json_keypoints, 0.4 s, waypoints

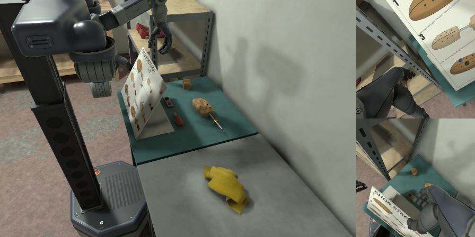R 364 151 1114, -50 -1 -87, 86 11 -50, 45, tips 15 17 124, 21 77 125, 4 77 125, -12 78 122, -27 79 109. L 218 382 863, 0 0 -100, -100 0 0, 96, tips 15 12 123, 21 -106 124, 4 -106 125, -13 -107 122, -28 -104 102. Base. Camera 89 -847 1556, 29 70 -65, 94 -35 4
{"right": {"points": [424.1, 151.9, 1217.8, 336.3, 147.6, 1129.8, 392.6, 154.6, 1097.5], "thumb": [15.0, 16.8, 124.0], "index": [21.0, 77.0, 125.0], "middle": [4.0, 77.0, 124.8], "ring": [-12.5, 78.3, 121.7], "little": [-27.2, 79.4, 109.3]}, "left": {"points": [217.1, 382.0, 983.0, 159.5, 381.8, 862.8, 275.5, 382.0, 863.2], "thumb": [15.0, 12.0, 123.1], "index": [21.1, -105.7, 124.2], "middle": [4.0, -106.2, 125.3], "ring": [-12.5, -106.9, 121.5], "little": [-28.1, -104.4, 102.2]}, "base": [0.0, 0.0, 0.000]}

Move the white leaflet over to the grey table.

{"right": {"points": [423.0, 182.5, 1215.4, 335.5, 178.7, 1127.1, 392.1, 185.6, 1094.9], "thumb": [15.1, 16.5, 124.0], "index": [21.0, 77.2, 125.0], "middle": [4.1, 77.2, 124.8], "ring": [-12.5, 78.2, 121.7], "little": [-27.2, 79.4, 109.2]}, "left": {"points": [217.5, 381.8, 983.6, 160.0, 381.6, 863.4, 276.0, 381.8, 863.9]}, "base": [-0.1, -0.1, 0.000]}
